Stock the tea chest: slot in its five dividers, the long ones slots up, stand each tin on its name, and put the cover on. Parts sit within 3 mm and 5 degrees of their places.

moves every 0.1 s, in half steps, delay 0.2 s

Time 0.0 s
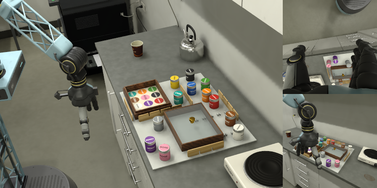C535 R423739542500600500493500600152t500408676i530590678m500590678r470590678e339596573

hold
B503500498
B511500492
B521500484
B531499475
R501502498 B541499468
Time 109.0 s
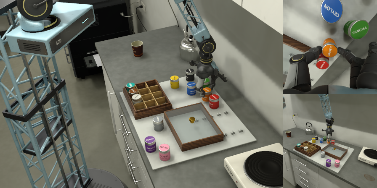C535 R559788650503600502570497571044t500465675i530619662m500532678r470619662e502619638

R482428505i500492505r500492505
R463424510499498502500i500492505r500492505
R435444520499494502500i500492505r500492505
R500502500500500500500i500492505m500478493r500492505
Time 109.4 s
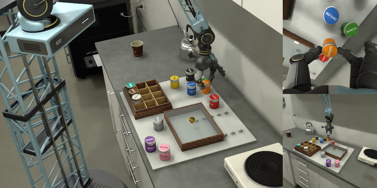C535 R557776651503600502570496572043t500465675i530609669m500532678r470609668e500608638

Ri500492504r500492504
Ri500494503r500493504
Ri500495502r500494503
hold
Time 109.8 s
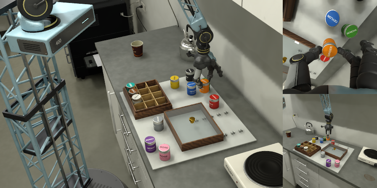C535 R556776651503600502570496572043t500465675i530600674m500532678r470601673e499605638

hold
hold
hold
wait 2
R500498500
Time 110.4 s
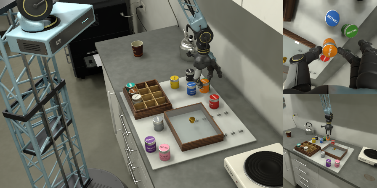C535 R556776651503600502570496572043t500465675i530596676m500532678r470595676e499605638

hold
Re498500499
hold
Re496500498
R501496498e496500500
Re494502499
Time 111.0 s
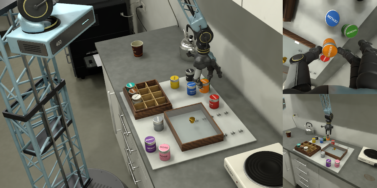C535 R556776651503600502570496572043t500465675i530596676m500532678r470595676e499606638

R500496500e494500499
Re494504499
Re492504499
R500498500e490506498
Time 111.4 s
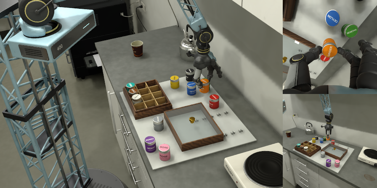C535 R556775651503600502570496572043t500465675i530596676m500532678r470595676e498606638

Re489506500
Re489506500
Re490508498
Re488508497
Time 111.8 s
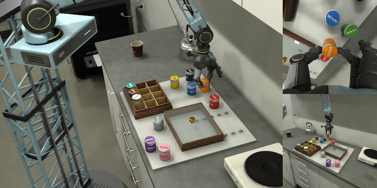C535 R556775651503600502570496572043t500465675i530596676m500532678r470595676e496607638

Re487510499
Re487510499
Re487510499
Re487510499
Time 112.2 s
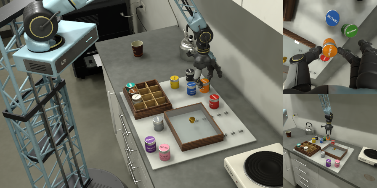C535 R556775651503600502570496572043t500465675i530596676m500532678r470595676e494609637

R500500500e487510499
Re487510499
Re486510496
Re486512496
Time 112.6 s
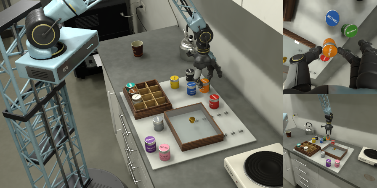C535 R556775651503600502570496572043t500465675i530596676m500532678r470595676e491610637

Re486512498
Re486512498
R500500500e486512498
Re486514498
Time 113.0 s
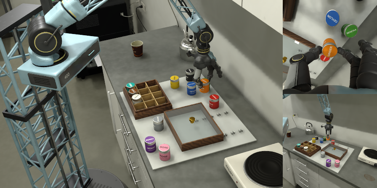C535 R556775651503600502570496572043t500465675i530596676m500532678r470595676e488613636

Re490510498
Re492508499
hold
Re496506500
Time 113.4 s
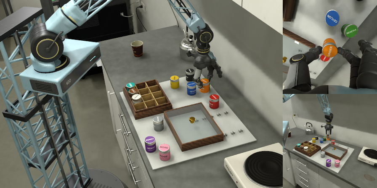C535 R556775651503600502570496572043t500465675i530596676m500532678r470595676e485615636

hold
hold
hold
hold
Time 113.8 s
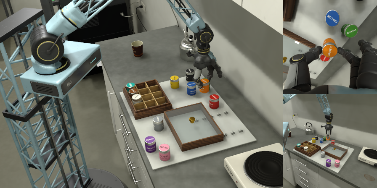C535 R556776651503600502570496572043t500465675i530596676m500532678r470595676e484616636

R500490500
R496480500
R475474507500498500500
R452478514500496500500
R434484522500494500500
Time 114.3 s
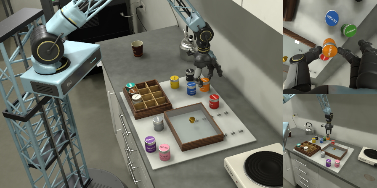C535 R556773651503600502570496572043t500465675i530596676m500532678r470595676e483614636

R417492525500492500500
R407496530500492500500
R401498532501492503500
R400498531501492503500
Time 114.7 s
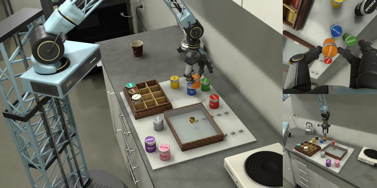C535 R543770655503600503567496574043t500465675i530596676m500532678r470595676e476606637

R402498530499490502500
R401500532499490502500
R401500534501490503500
R401500532502492501500
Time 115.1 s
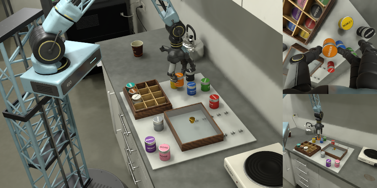C535 R522770662503600503562496579043t500465675i530596676m500532678r470595676e468599641

R400498529500492500500
R400498531499490502500
R403500532501490503500
R410500527501492503500
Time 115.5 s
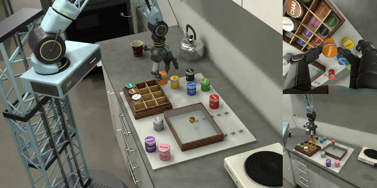C535 R500770669502600504556495582043t500465675i530596676m500532678r470595676e460594647

R420500524499494502500
R434500522500494500500
R450502515
R470500509501496503500
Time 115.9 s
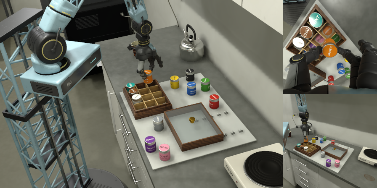C535 R481770676501600504551496586043t500465675i530596676m500532678r470595676e453590653

R483500504
hold
R497500501
hold
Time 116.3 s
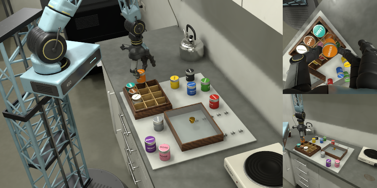C535 R474770678501600505549496587043t500465675i530596676m500532678r470595676e450590655

hold
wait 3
R500514500501500498500
R497528501
R497544501
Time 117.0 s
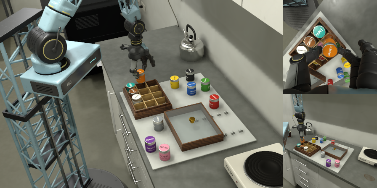C535 R473770679500600505549496587043t500465675i530596676m500532678r470595676e450590655

R500552500
R501552498
R500544500
R498532499
